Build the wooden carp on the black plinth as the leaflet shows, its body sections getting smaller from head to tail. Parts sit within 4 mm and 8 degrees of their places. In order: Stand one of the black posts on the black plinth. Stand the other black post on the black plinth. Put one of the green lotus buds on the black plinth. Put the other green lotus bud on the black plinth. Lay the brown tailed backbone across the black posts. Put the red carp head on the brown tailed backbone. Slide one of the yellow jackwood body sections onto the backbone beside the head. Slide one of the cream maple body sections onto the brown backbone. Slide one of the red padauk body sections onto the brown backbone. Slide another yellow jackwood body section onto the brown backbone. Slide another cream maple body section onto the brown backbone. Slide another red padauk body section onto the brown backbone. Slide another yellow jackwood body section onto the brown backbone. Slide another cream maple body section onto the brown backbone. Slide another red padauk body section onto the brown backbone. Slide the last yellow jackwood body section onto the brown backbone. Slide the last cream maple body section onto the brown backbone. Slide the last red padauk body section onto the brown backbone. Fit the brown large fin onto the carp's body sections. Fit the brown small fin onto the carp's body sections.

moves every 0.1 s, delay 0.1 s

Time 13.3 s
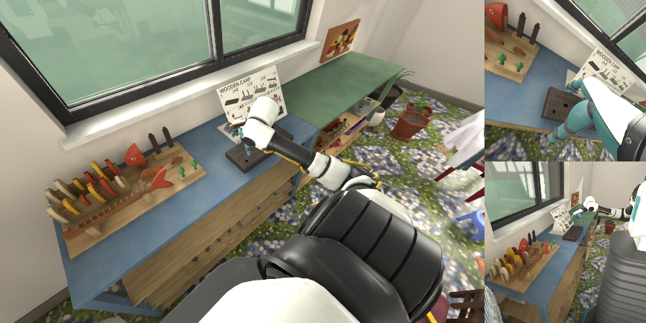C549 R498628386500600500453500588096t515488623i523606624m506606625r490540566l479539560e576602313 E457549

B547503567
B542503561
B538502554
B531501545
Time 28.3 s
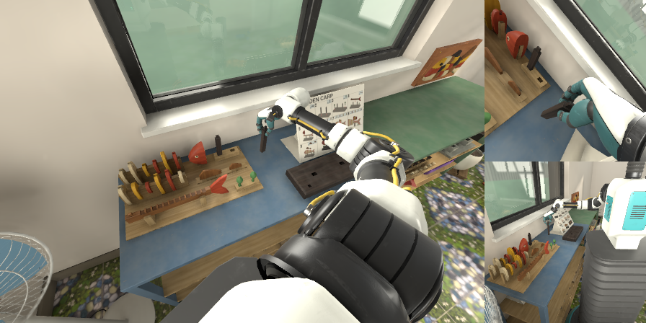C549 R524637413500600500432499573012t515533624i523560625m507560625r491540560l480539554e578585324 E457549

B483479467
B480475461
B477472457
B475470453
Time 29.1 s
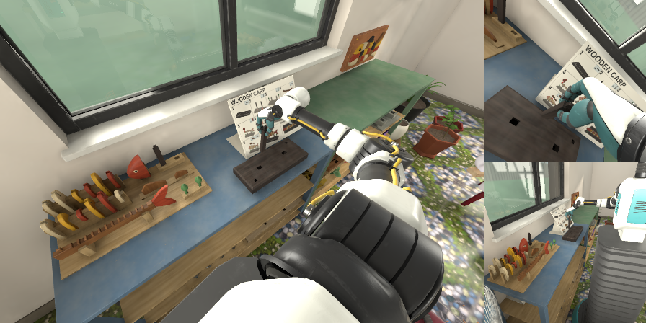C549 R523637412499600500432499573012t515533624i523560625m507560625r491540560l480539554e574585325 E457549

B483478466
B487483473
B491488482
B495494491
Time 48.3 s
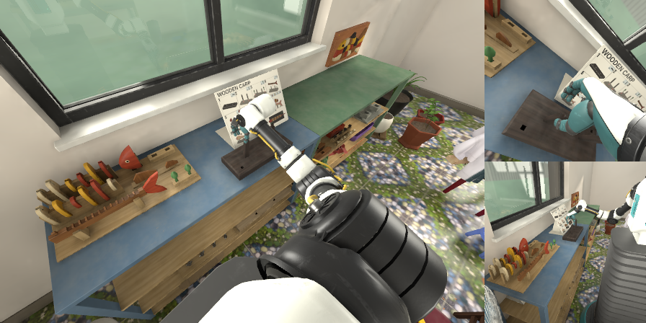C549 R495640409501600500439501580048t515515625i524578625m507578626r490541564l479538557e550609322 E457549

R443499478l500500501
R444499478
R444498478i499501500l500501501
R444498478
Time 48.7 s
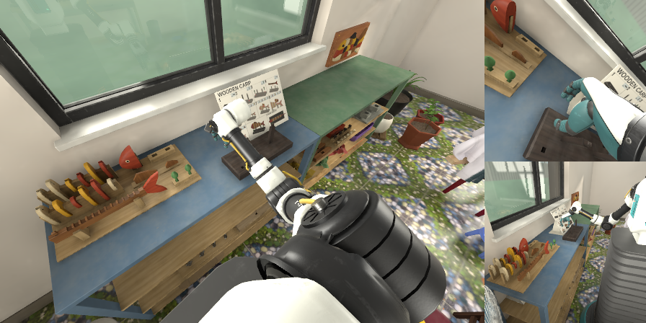C549 R474640401501600500439501579048t515515625i524578625m507578626r490540566l478538559e530617318 E457549

R444500478
R444506479500499501500
R447514480
R454523482
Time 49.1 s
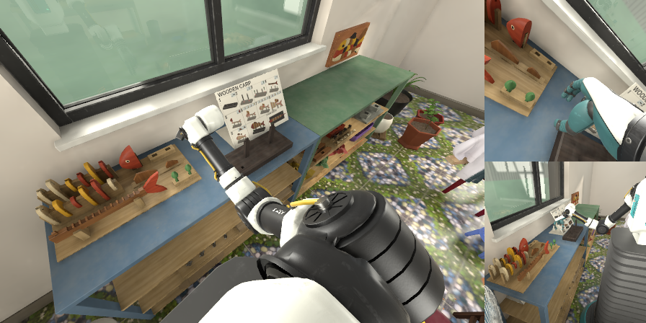C549 R453642393501600500438501579048t515515625i523578625m507578626r490540566l478539559e509619311 E457549

R462530484
R473530488
R483523492
R492513496
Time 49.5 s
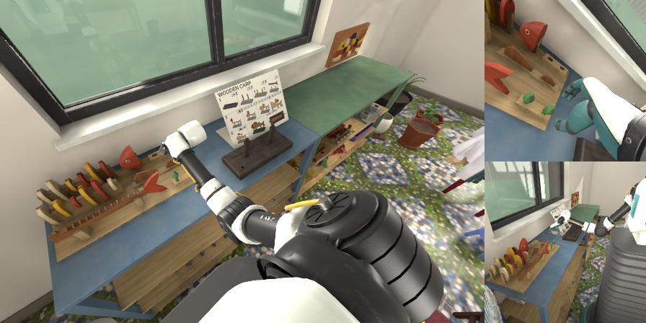C549 R440653388501600499438501579048t515515625i523578625m507578626r490540566l478539559e498619305 E457549

hold
hold
hold
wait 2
R500507498t500506500i500495500m500495500
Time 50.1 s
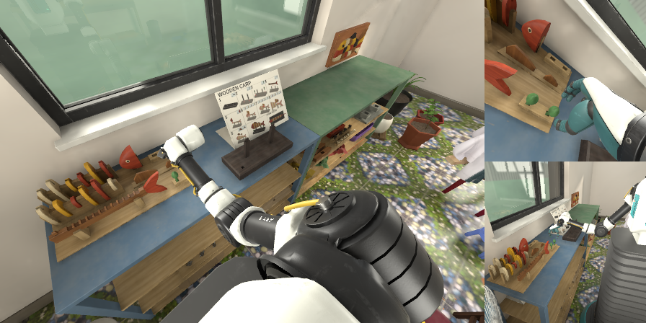C549 R439656388501600500438501579048t515515625i523578625m507578626r490540566l478539559e497619303 E457549

R500515499501499500500
R501522498i500495500m500495500
R500521499501499501500t500505500i500495500m500495500
R500519499500500501500t500505500i500496500m500495500
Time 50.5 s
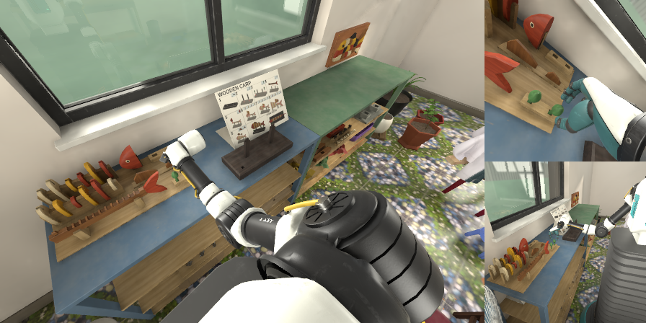C549 R439662388501600500437500578037t515520625i523573625m507573625r490540566l478539559e497620303 E457549

R500515499t500505500i500495500m500494500
R500509499t500505500i500496500m500494500
Rt500505500i500496500m500494500
Rt500505500i500495500m500494500
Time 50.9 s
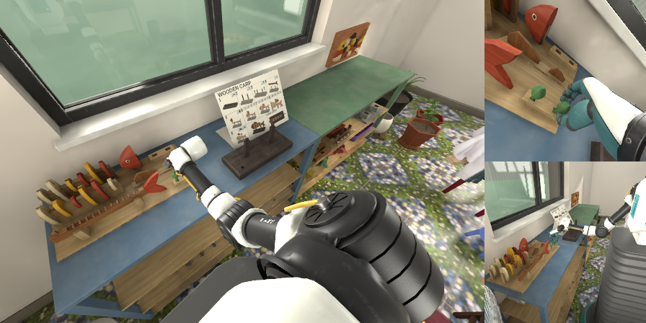C549 R439668388500600500437500578025t515526625i523567625m507565626r490540566l478539559e498620303 E457549

Rt500501500i500495500m500497500
Rt500503499i500499500m500498499
Rt501509497i500499499m500497498r500500499
Rt501514497i500497499m499495498r500500497l501500497
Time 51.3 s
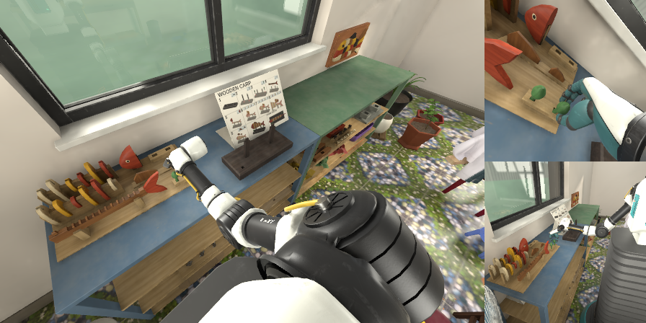C549 R439668388500600500437500578022t515527625i524565626m507563626r490540566l478539559e498620303 E457549

Rt501512497
Ri499495499r500500497
Rt500509497i499494498m500494497r500500497l501501498
Rl501501498
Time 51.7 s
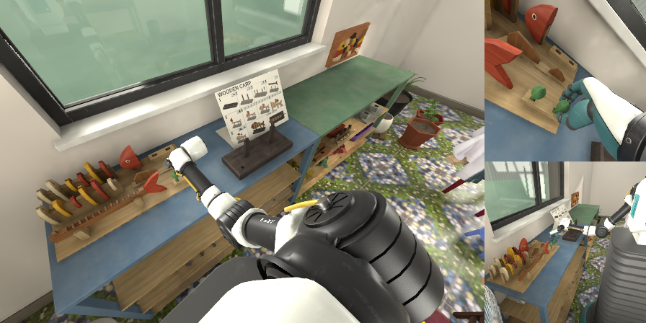C549 R439668388500600500437500578020t516530624i524566626m506563626r491540562l479539556e498620303 E457549

Rt500509498m500494498l501499499
Ri499496499
Rt501511497l501499500
Rt501511497m500495498l501499500
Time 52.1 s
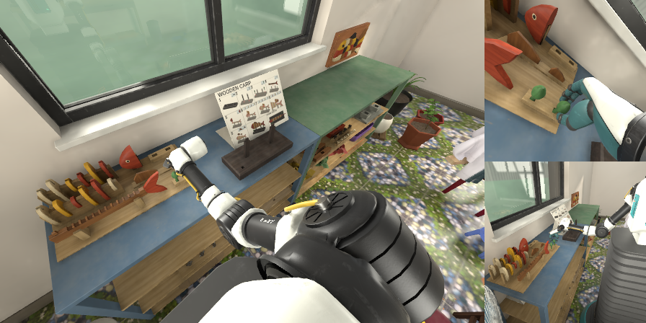C549 R439668388500600500437500578020t515528624i524565625m506562625r491540560l480539555e498620303 E457549

hold
Rt500510498m500496498
hold
hold
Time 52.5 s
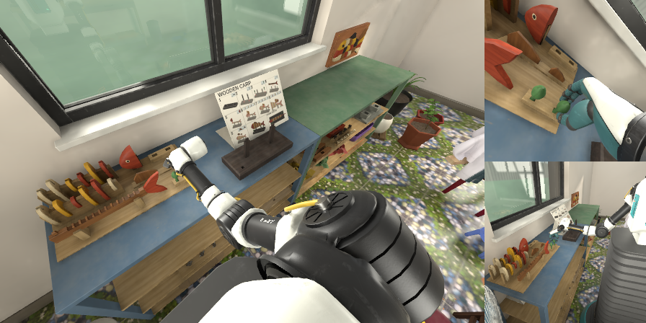C549 R439668388500600500437500578020t515529624i524565625m506563625r491540560l480538555e498620303 E457549

hold
hold
R500490498
R500481498
R500471499
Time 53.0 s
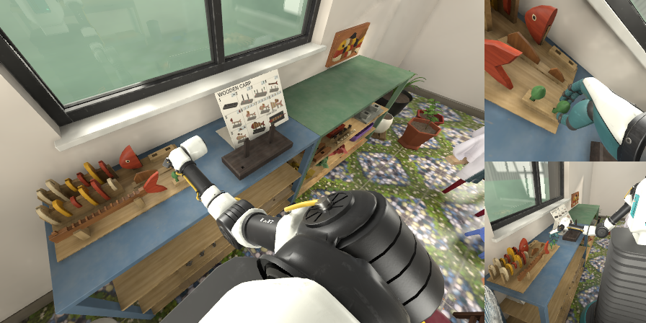C549 R439666388500600500438500578020t515529624i524565625m506563625r491540560l480538555e498620302 E457549

R501466500
R508463505500497500500
R515466510500495500500
R520477514500494500500
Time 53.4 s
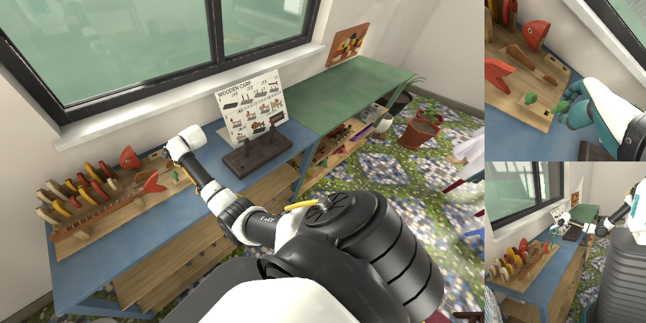C549 R440654389500600501436499577020t515529624i524565625m506563625r491540560l480538555e498620304 E457549

R519488513500494500500
R512496507
hold
hold
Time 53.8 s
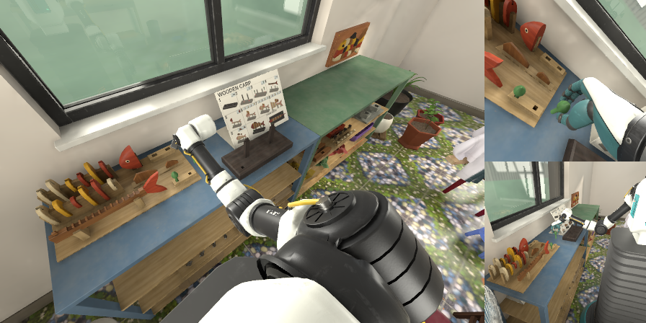C549 R446650393499600500431499573020t515529624i524565625m506563625r491540560l480538555e503619309 E457549

B500499499
B505494492
B514485479
B524474464
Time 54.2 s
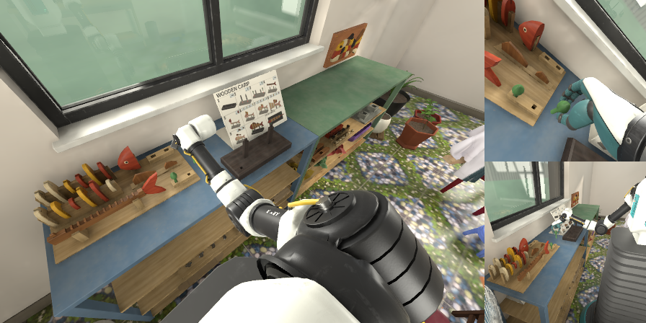C549 R446650394500600501431499573020t515529624i524565625m506563625r491540560l480538555e503619311 E457549

B531464452
B537457443
B540453439
R501499500 B539454439
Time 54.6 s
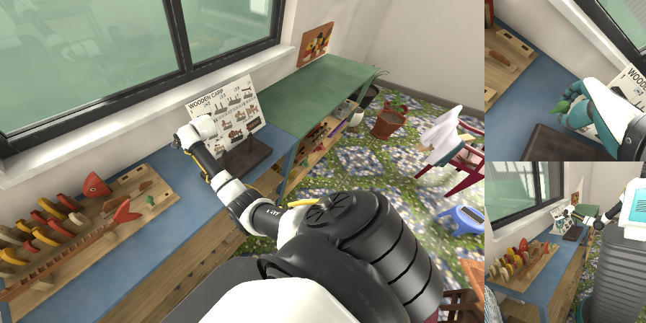C549 R446650394500600500431499573020t515529624i524565625m506563625r491540560l480538555e502618307 E457549

B536457442
B530465452
B523473464
B513484479
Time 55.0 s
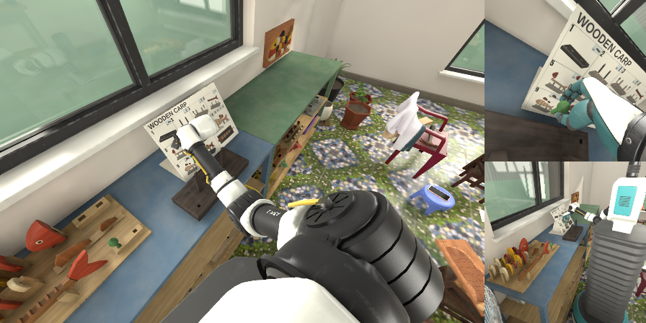C550 R446651392499600500431500573020t515529624i524565625m506563625r491540560l480538555e503619305 E457549

hold
hold
hold
hold
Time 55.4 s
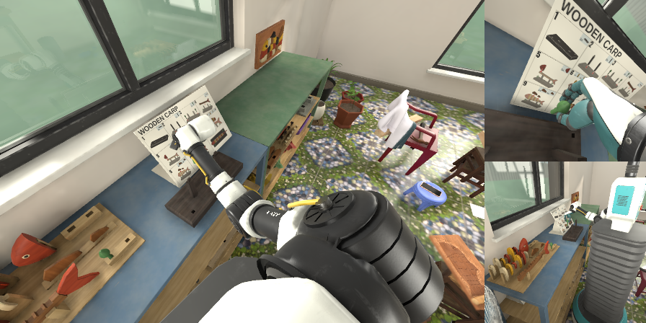C549 R446650392499600501431499573020t515529624i524565625m506563625r491540560l480538555e503619309 E457549

hold
hold
hold
hold
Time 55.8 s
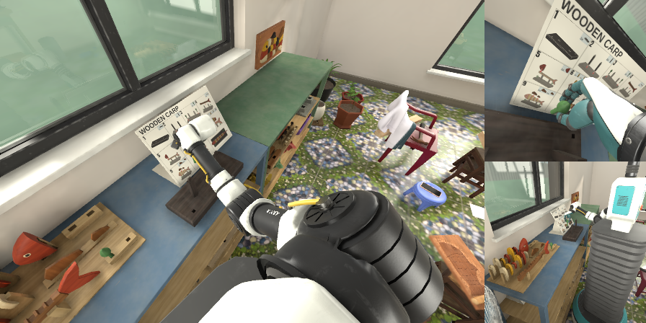C549 R446651393499600500431500573020t515529624i524565625m506563625r491540560l480538555e504619309 E457549

hold
hold
hold
R507499505500498500500
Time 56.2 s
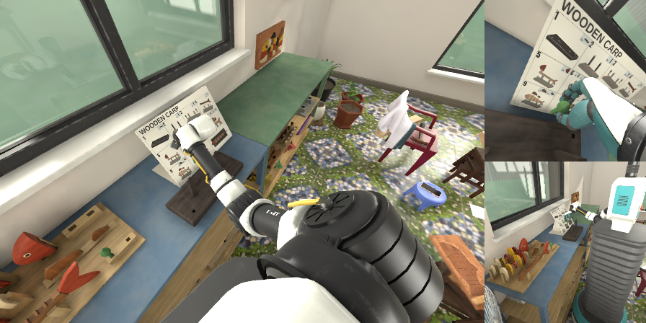C549 R446650393500600500431499573020t515529624i524565625m506563625r491540560l480538555e503619310 E457549

R515500512500495500500
R526500519500492501500
R532501522499490501500
R538501525499489502500
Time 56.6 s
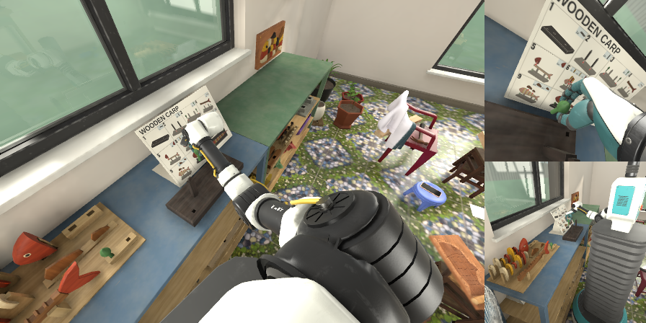C549 R452651398499600500426499568020t515529624i524565625m506563625r491540560l480538555e508618313 E457549

R539502525499489502500
R537503522499489501500
R532506517499491501500
R520509509500494501500
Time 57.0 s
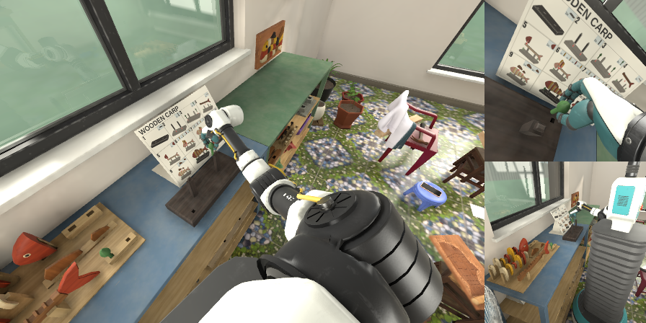C549 R466653408498600498417499556020t515529624i524565625m506563625r491540560l480538555e519612323 E457549

R509512503
R501509499
R500504498
hold
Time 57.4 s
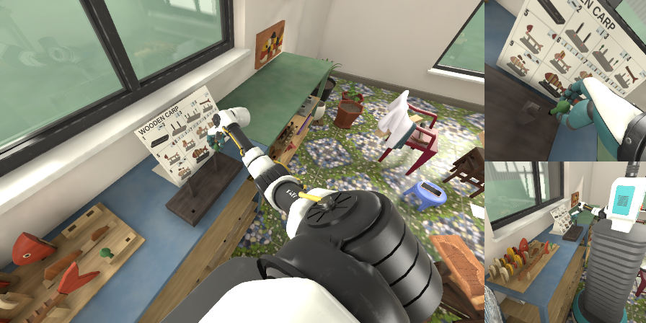C549 R470657410497600498415499553020t515529624i524565625m506563625r491540560l480538555e522611325 E457549

hold
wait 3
R500500498500500499500
R500502498
R500504498
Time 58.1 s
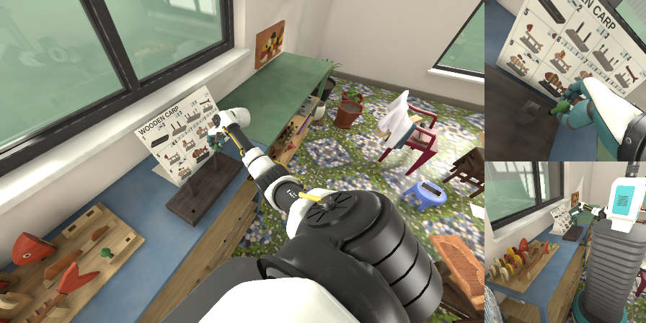C549 R470658410497600498415499553020t515529624i524565625m506563625r491540560l480538555e522611325 E457549

R500507499
R500511499
R500514499
R500510498
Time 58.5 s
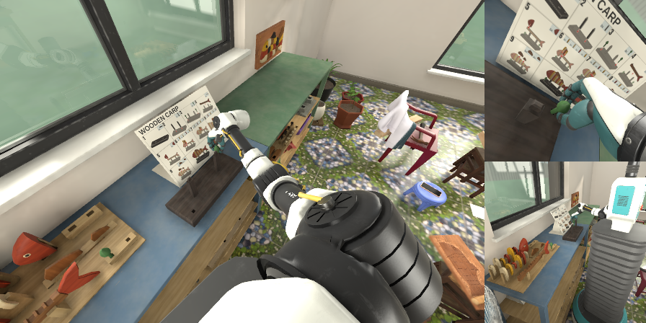C549 R470661410498600498415499553020t515529624i524565625m506563625r491540560l480538555e521611325 E457549

R500504498
hold
hold
Rt500507498i499497499m500497498l500499501
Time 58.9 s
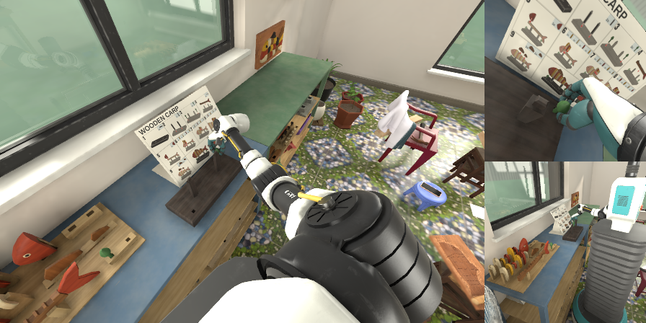C549 R470664410498600498415499553020t515529624i524565625m506563625r491540560l480538555e520611325 E457549

R500497499t500503500i500499500m500499500l500499500
R500496499t500499500i500501500m500501500l500501500
R500494499t500497500i500503500m500503500l500501500
R500486498t500495500i500505500m500505500
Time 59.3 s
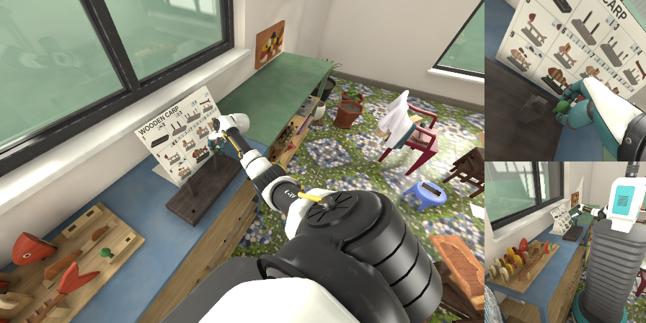C549 R470664410498600498415499553023t515528625i524567625m506564625r491540560l480538555e520611325 E457549

R501477498t500486500i500513500m500515500r500500502l500500502
R501467498t500489500i500510500m500512500r500501503
R500461499i500506500r500500504
R499456499r499500502l500500501
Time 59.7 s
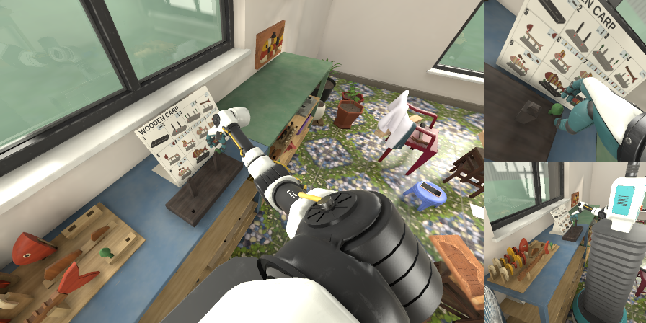C549 R470655410498600498415499553047t515516625i524578625m506577625r491541563l479538557e522611325 E457549

R499456499r499500502l500500501
R500462499r500500502l500500501
R500472498r500500502l500500501
R500484498l500501501
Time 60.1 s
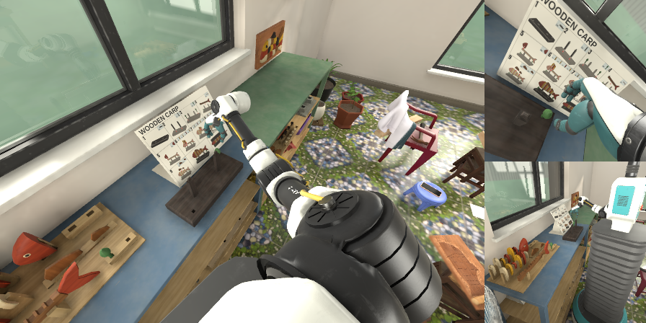C549 R470641410498600498415499553049t515515625i524579625m506578625r490540565l479538558e523608327 E457549

Rt500501500
Rl500501501
hold
hold
B499502502
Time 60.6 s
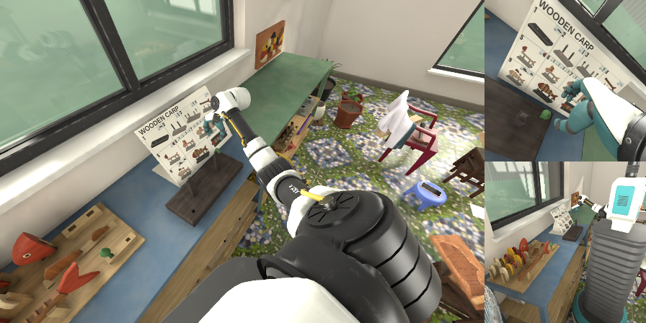C549 R470638410498600498415499553048t515515625i524579625m506578625r490540566l478539559e523608328 E457549

B495508509
B490517520
R499496495 B484526531
B478534540
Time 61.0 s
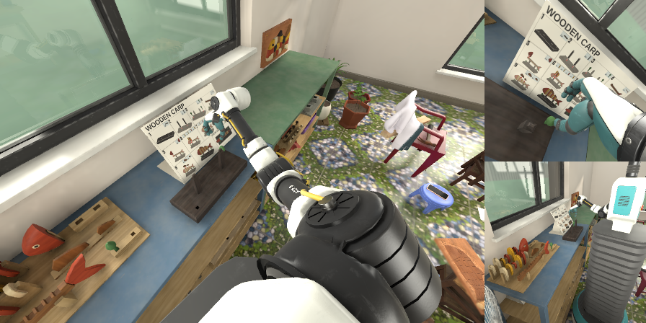C550 R470639408498600497415499553048t515515625i524579625m506578625r490540566l478539559e524608327 E457549

B474540546
B472544552
B470547556
B468548558
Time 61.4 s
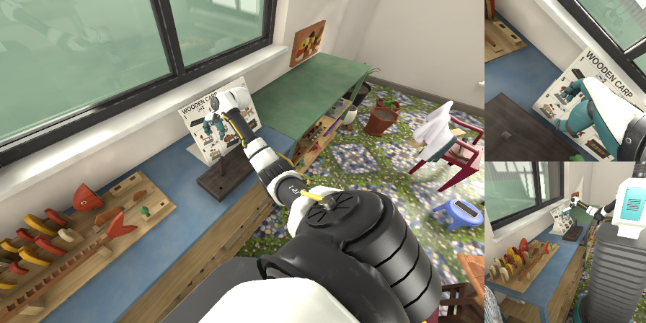C549 R470638409498600498415499553048t515515625i524579625m506578625r490540566l478539559e527608330 E457549

B468547557
B470544554
B473541549
B478535541
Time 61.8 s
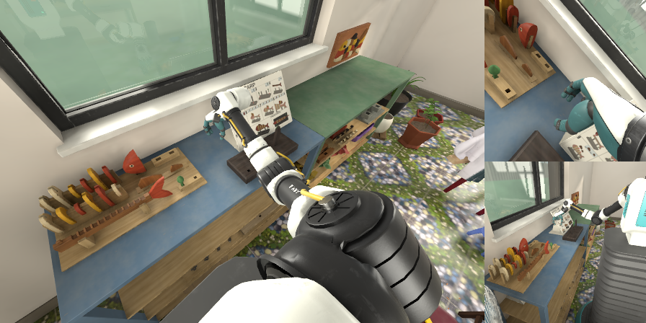C549 R471638410498600498415499553048t515515625i524579625m506578625r490540566l478539559e527608331 E457549

B483528532
B488519523
B494510513
hold
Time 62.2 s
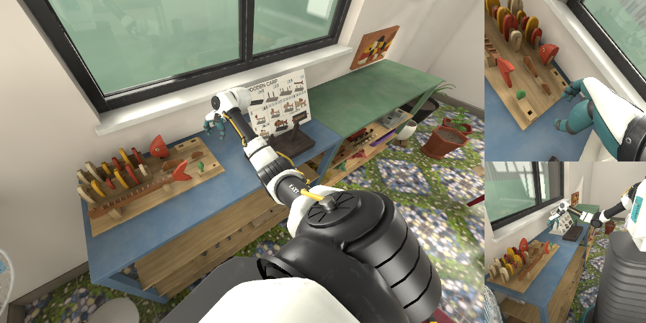C549 R471638411498600498415499553048t515515625i524579625m506578625r490540566l478539559e525607330 E457549

hold
hold
hold
hold
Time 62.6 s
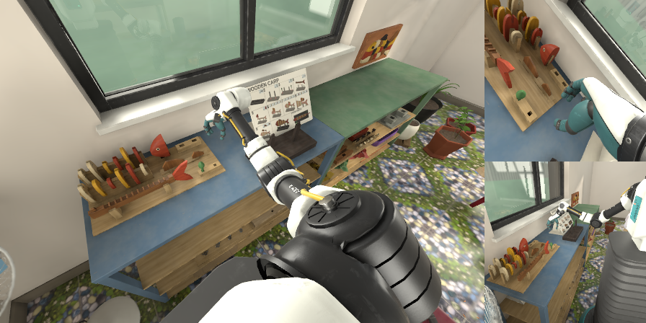C549 R470639410498600498415499553048t515515625i524579625m506578625r490540566l478539559e523607328 E457549

hold
hold
hold
hold
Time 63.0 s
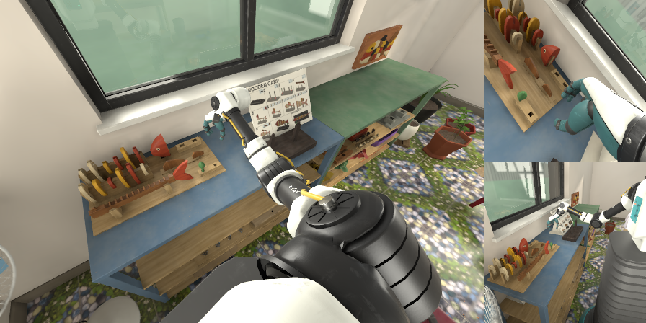C549 R470638410498600498415499553048t515515625i524579625m506578625r490540566l478539559e524608328 E457549

hold
hold
R494498492500504500500
R488498486500509499500
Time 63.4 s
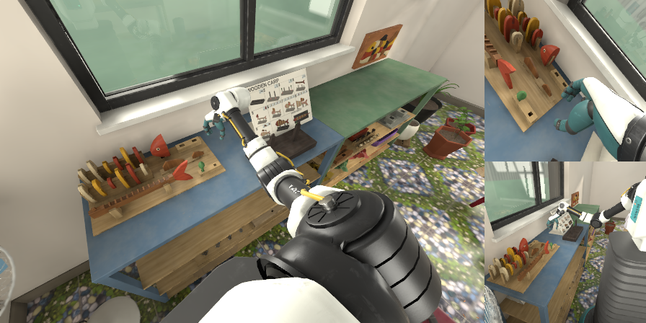C549 R470638410498600498415499553048t515515625i524579625m506578625r490540566l478539559e524608328 E457549

R480499478501514499500
R475501473501517499500
R472508470501518499500
R473515471501518499500
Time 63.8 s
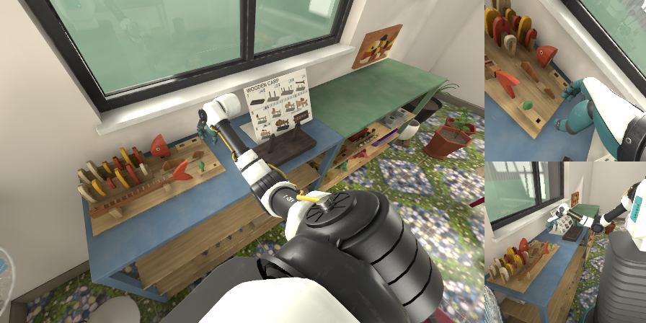C549 R463639402498600499427500568048t515515625i524579625m506578625r490540566l478539559e519614322 E457549

R476528474501517499500
R480535479501514499500
R487536485500509499500
R493526491500505499500
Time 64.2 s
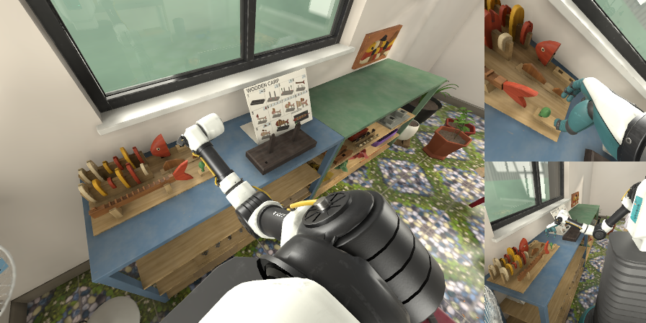C549 R454650393499600500442500582048t515515625i524579625m506578625r490540566l478539559e510621309 E457549

R497516495
hold
hold
hold
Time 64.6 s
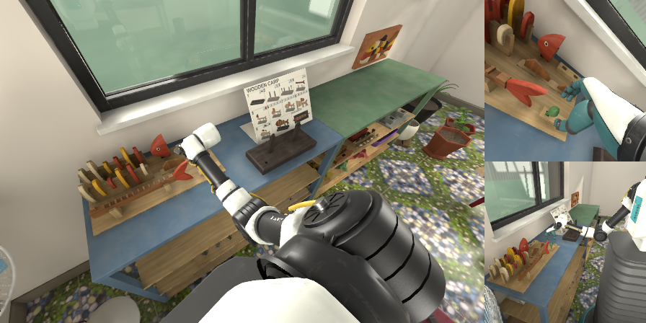C549 R453656392500600500445500583048t515515625i524579625m506578625r490540566l478539559e508623305 E457549

R500506499t500505500i500495500m500495500
R500515499
R501522498500501500500t500505500i500495500m500495500
R500521498t500505500i500495500m500495500
R500519498t500505500i500495500m500495500
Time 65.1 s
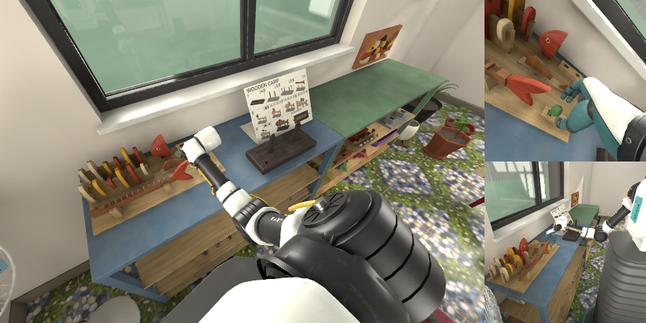C549 R453661392500600500445500584039t515520625i524574625m506573625r490540566l478539559e508623305 E457549

R500516499501500500500t500505500i500495500m500495500
R500509499t500505500i500495500m500495500
R500503499t500505500i500495500m500495500
Rt500506500i500495500m500495500
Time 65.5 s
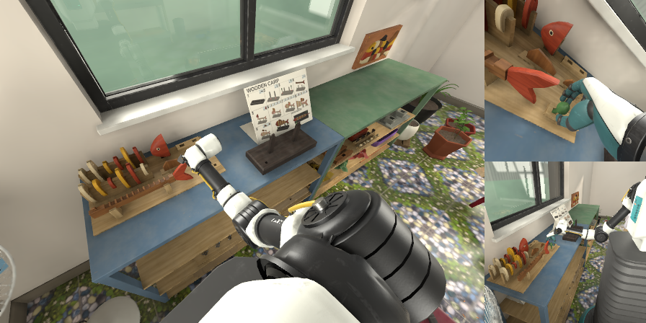C549 R453668392500600500445500584027t515526625i524568626m506567625r490540566l478539559e508624304 E457549

Rt500501500m500495500
Rt500504498i500498499m500499499
Rt500509497i499497498m500498498r500500498l501500499
Rt501513496i499496498m500497498r500500497l501500497
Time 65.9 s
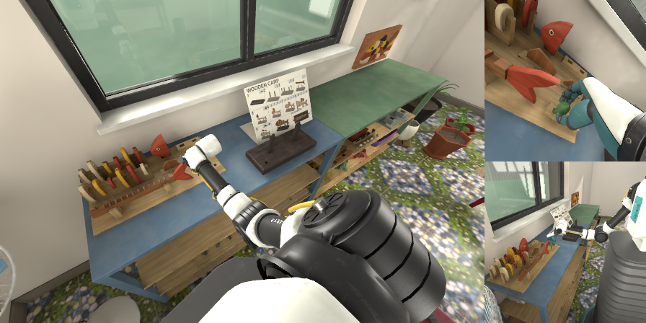C549 R453668392500600500445500584022t515526625i524564626m506563626r490540566l478539559e508624304 E457549

Ri499495499
Rt501510498m500495499r500500497l501500497
Ri499494499r500500497
Rm500495498l501500498
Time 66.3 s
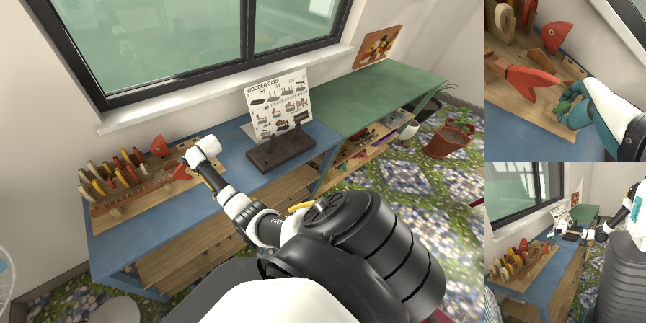C549 R453668392500600500445500584021t515529624i524565625m506564625r490540563l479539556e508624304 E457549

Rl501499499
hold
hold
hold
Rl501499501
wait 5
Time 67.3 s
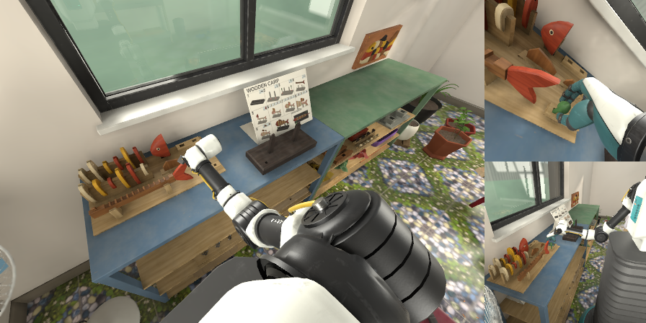C549 R453668392500600500445500584021t515529624i524565625m506564625r490540561l480538555e508624304 E457549

R500489498
R500480498
R500469499
R503465499500499500500
R515463500500496500500
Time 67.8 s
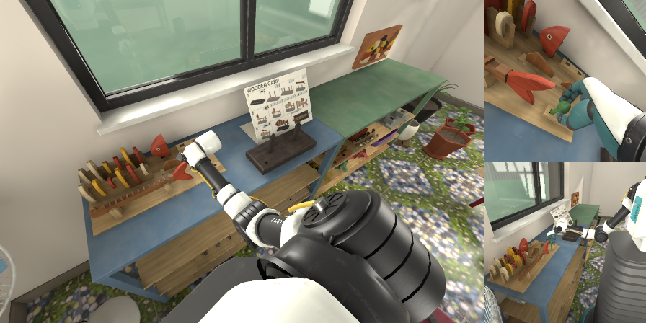C549 R453662392500600500446500584021t515529624i524565625m506564625r490540561l480538555e508623304 E457549

R529467501500493500500
R542478502500491500500
R546490502500490500500
R541497501499491500500
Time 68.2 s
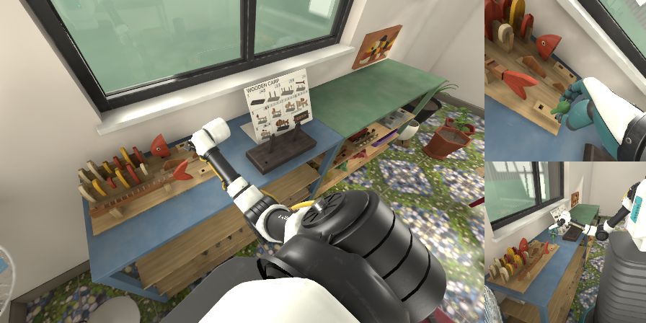C549 R462651393500600501440499580021t515529624i524565625m506564625r490540561l480538555e518623308 E457549

R529498501499493500500
R515497500500496500500
R505498499500498500500
hold
